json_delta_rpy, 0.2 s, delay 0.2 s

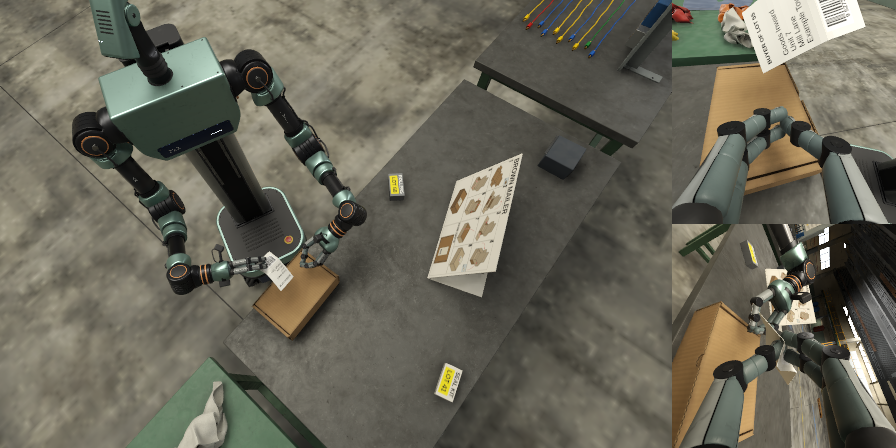R 522 15 1025, 20 96 -19, 28 13 95, 0, tips 0 -6 145, 12 4 146, -12 6 145. L 546 135 932, 15 -85 -50, -99 -17 0, 0, tips 0 4 145, 12 -4 146, -12 -5 146. Base. Camera 962 122 2093, -39 13 -91, 44 90 -6

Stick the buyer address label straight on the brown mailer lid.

{"right": {"position": {"x": 0.1, "y": 0.5, "z": 0.0}}, "left": {"position": {"x": 0.1, "y": 0.4, "z": -0.1}}}
